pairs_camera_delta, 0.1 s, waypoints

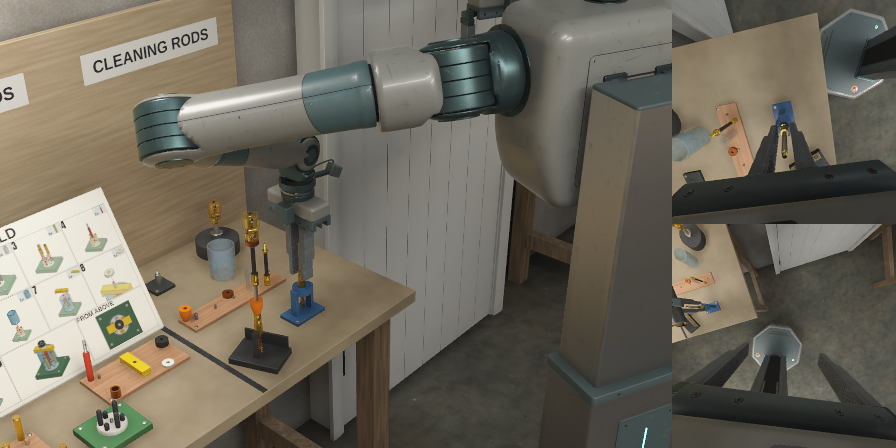R 308 -284 1688, 2 87 48, 92 -21 34, 128. L -69 90 1753, 2 87 49, 70 34 -63, 22. Base. Camera 1032, -2 -87 -48

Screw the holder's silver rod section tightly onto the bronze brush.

R: position x=+0 y=+0 z=+0 rotation rx=+0.0 ry=-0.1 rz=+0.1 | L: position x=+0 y=+0 z=+0 grip=-13 | base forward=+0 left=+0 turn_left=+0.0
